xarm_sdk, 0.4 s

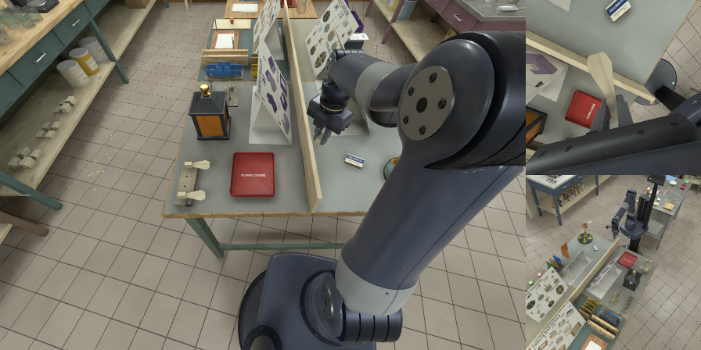R 480 91 1104, 1 1 -100, -57 -82 -1, 15. Base. Camera 9 169 1590, 53 11 -84, 21 -98 0
arm.set_servo_cartesian([480.2, 91.3, 1104.1, -179.3, -0.1, -34.6])
arm.set_gripper_position(115)
base.move(0.0, 0.0, 0.0)

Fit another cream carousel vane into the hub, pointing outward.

arm.set_servo_cartesian([515.7, -18.4, 1135.9, -179.5, -0.8, -22.4])
arm.set_gripper_position(0)
base.move(0.0, 0.1, 0.0)
